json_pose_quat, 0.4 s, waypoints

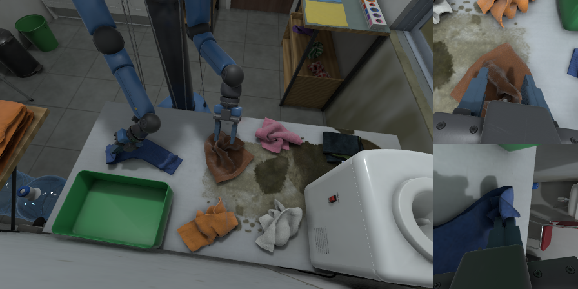R 532 -84 788, 34 -74 -58, 24 -53 81, 4. L 463 358 888, 71 0 -71, -12 -98 -12, 50. Base. Camera 824 366 1540, -45 -5 -89, -14 99 2
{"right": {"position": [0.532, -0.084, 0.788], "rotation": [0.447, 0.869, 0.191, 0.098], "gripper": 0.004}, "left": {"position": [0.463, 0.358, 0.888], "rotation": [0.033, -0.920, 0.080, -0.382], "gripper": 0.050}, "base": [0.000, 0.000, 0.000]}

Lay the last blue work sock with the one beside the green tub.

{"right": {"position": [0.530, -0.079, 0.786], "rotation": [0.465, 0.859, 0.188, 0.101], "gripper": 0.003}}
